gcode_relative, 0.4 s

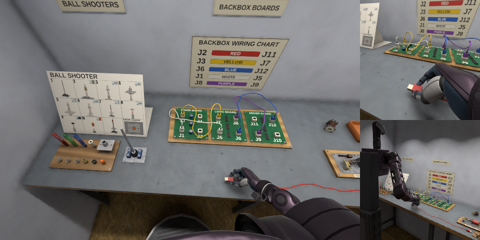R 272 -257 854, 17 59 -79, 96 -27 0, 4, tips 13 28 104, 13 51 105, 6 37 57, -8 34 51, -18 33 46. Base. Camera 121 -17 1525, 58 -11 -81, -19 -98 0

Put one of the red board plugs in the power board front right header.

G91 G1 X-1.6 Y-5.1 Z34.2 A0.0 B0.0 C0.0 S0.0
M100 (middle) 0.1 0.1 -3.2
M100 (ring) 0.1 -0.1 -1.5
M100 (little) -0.4 1.0 -2.3
